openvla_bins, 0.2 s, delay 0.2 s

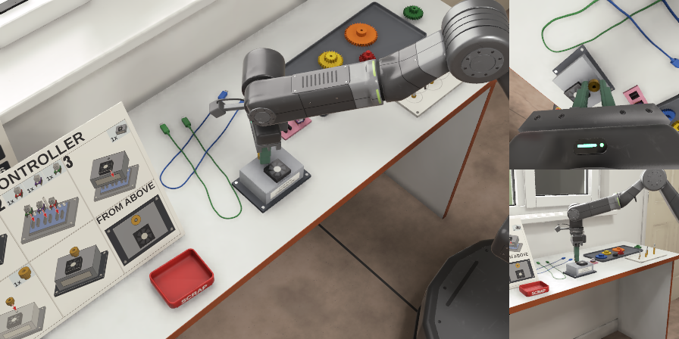R 18 -34 1489, 1 60 80, -18 -79 59, 21. Camera 1980, 0 -60 -80

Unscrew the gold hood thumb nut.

128 127 128 128 90 79 0
